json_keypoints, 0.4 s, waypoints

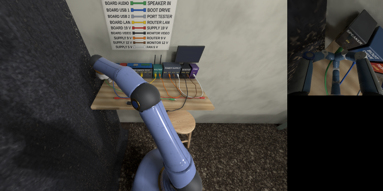R 629 428 44, 63 21 -75, 27 -96 -4, 0, tips 0 -9 133, 6 3 130, -6 7 134. Base. Head 0 44. Camera 22 151 440, 72 0 -69, 0 -100 0
{"arm": {"points": [553.4, 402.5, 133.1, 626.7, 437.4, 44.0, 632.0, 417.9, 43.2], "thumb": [0.0, -8.8, 132.7], "index": [6.4, 2.7, 130.1], "middle": [-5.7, 6.5, 134.1]}, "base": [0.0, 0.0, 0.000], "head": [-0.001, 0.767]}

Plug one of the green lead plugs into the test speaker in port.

{"arm": {"points": [558.3, 402.2, 132.4, 631.3, 437.6, 43.4, 636.8, 418.4, 42.5], "thumb": [0.0, -0.2, 126.2], "index": [-1.2, -0.8, 124.5], "middle": [6.8, -3.9, 122.5]}, "base": [0.1, 0.0, 0.000]}
